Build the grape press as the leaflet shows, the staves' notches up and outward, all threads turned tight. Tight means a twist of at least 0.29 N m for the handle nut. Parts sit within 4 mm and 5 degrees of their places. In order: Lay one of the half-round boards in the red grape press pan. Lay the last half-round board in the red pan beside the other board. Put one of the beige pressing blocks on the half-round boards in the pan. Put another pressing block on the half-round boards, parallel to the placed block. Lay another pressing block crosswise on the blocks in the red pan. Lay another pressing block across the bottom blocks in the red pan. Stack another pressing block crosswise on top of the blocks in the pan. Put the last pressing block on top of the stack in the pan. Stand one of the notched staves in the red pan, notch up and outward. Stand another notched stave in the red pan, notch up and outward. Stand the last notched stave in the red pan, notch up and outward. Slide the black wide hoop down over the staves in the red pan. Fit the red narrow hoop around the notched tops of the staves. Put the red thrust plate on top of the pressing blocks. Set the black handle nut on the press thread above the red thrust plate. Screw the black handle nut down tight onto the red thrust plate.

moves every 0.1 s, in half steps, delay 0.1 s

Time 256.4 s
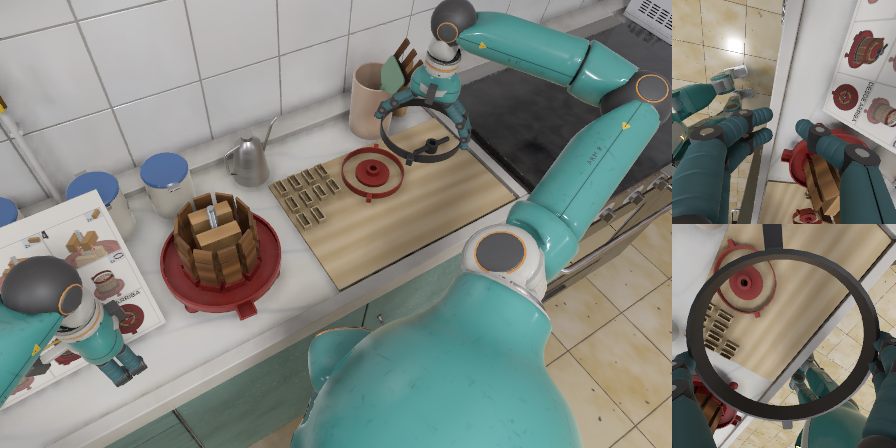C554 R553663425501600501593500463126t500409635i512587638m488587638e619610388 L434672314503600508437496577022t500520645i512481647m488481646e415613236

R402488449498514502500t500527512i500482508
R399496455498514500500
R397498457498514500500e412518555
R397498457498514502500
R397496457500512502500
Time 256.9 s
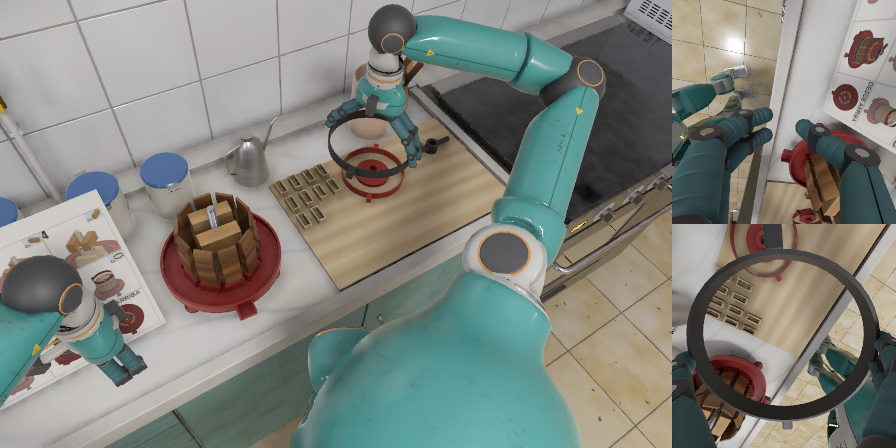C554 R526661412501600500587499451126t500409635i512587638m488587638e602615403 L434672314503600508437496578022t500520645i512481647m488481646e415614236

R397498457500512502500
R397500457500514500500
R399500457498514500500
R399500457498514502500
R399498457500514502500e395498499
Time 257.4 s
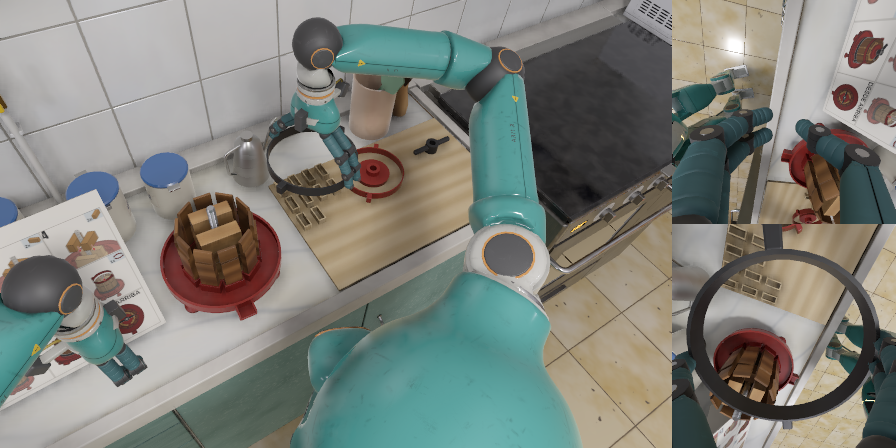C554 R499661401501600500580499441126t500409635i512587638m488587638e573619411 L433672314503600508437496577022t500520645i512481647m488481646e415614236

R399498457500512502500e394496491
R399498457500512500500e395496483
R399498457500514500500
R403500457500514502500
R408508460500512502500
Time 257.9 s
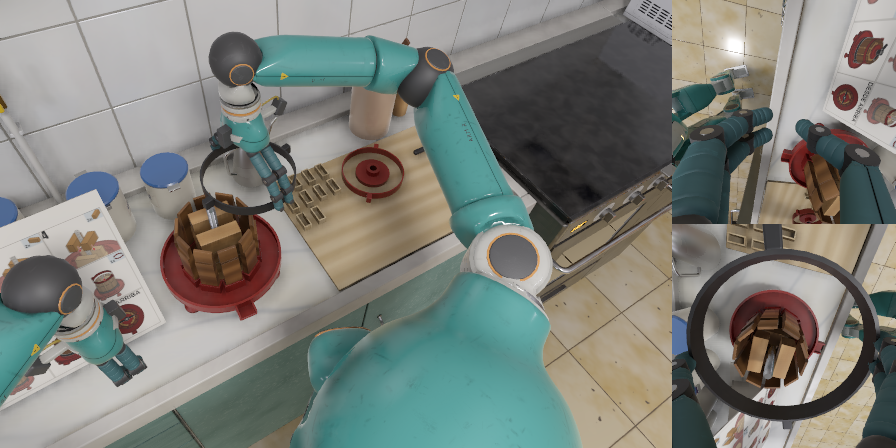C554 R471660389501600500572499431126t500409635i512587638m488587638e544618408 L433672314503600508437496577022t500520645i512481647m488481646e415614236

R425528468500508502500
R446550479500506502500
R473562491500504500500t500528512i500483508
R490562497
R500550500
